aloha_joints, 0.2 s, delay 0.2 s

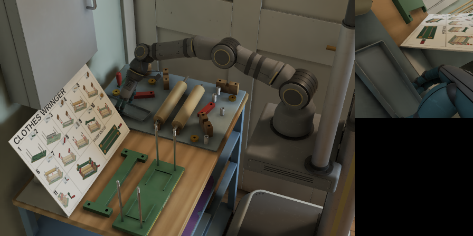R joints 8 70 12 41 30 58 -106, 665 68 26, 24 -3 -97, 13 99 0, 51, tips 13 8 105, 18 71 106, 4 72 105. Torso joints 429. Base. Camera -87 1379 1249, 29 -70 -65, -93 -38 -1
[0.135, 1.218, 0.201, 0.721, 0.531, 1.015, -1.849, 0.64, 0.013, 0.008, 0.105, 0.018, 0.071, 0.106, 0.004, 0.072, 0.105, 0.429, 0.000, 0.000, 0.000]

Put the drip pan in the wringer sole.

[0.126, 0.838, 0.208, 1.166, 0.565, 0.840, -1.724, 0.46, 0.013, 0.021, 0.103, 0.018, 0.063, 0.105, 0.004, 0.066, 0.104, 0.429, 0.000, 0.000, 0.000]
